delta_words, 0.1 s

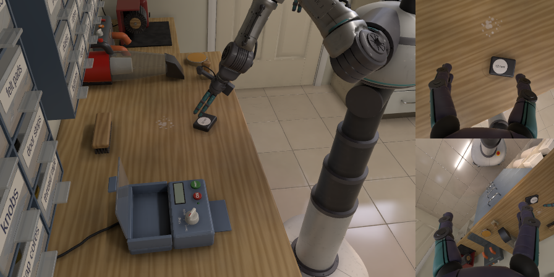R 275 373 1033, 0 100 0, -60 0 -80, 83, tips 0 -50 96, 8 49 97, -8 49 97. L 3 582 842, -44 89 15, 36 2 93, 83, tips 0 49 96, 8 -48 97, -8 -48 97. Camera 697, 1 64 77, 100 -2 0

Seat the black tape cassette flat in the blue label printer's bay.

R right 0 L right 18 down 24 away 36 cw 3t500499500i500500499m500500500
